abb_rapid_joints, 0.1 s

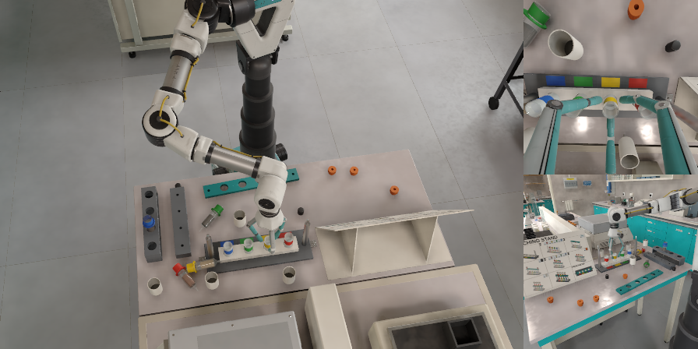R joints 68 45 -85 93 73 -80 4, 607 -255 65, 1 0 -100, 70 71 1, 38, tips 0 -26 199, 22 13 200, -22 13 200. Torso joints 491. Base. Camera 1296 -630 1624, -50 25 -83, 44 90 1
MoveAbsJ [68.4,44.8,-84.7,93.0,73.4,-80.3,3.5], vmax, fine, tool0;
g_MoveTo 38.3;
Set_thumb [0.0,-25.5,199.0];
Set_index [22.1,13.1,199.7];
Set_middle [-22.2,12.5,199.6];
Set_torso [490.6];
Set_base [0.0,0.0,0.0];

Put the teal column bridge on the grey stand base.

g_MoveTo 41.6;
Set_thumb [0.0,-27.6,199.0];
Set_index [23.3,14.1,199.6];
Set_middle [-23.6,13.1,199.5];
